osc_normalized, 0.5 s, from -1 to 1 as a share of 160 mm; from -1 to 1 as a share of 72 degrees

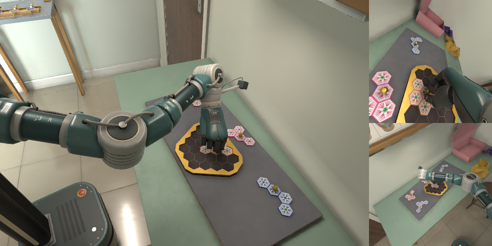R 610 -351 40, 1 0 -100, -39 -92 -1, 2, tips 15 35 125, 15 61 125, 6 44 71, -10 40 63, -21 40 57. Camera 281 -701 636, 36 59 -72, 86 -52 0

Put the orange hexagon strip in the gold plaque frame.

[0.001, -0.002, -0.010, 0.000, 0.000, 0.000, 0.85, -0.002, -0.035, 0.004, -0.003, 0.034, 0.005, 0.000, 0.000, 0.000, 0.000, 0.000, 0.000, 0.000, 0.000, 0.000]
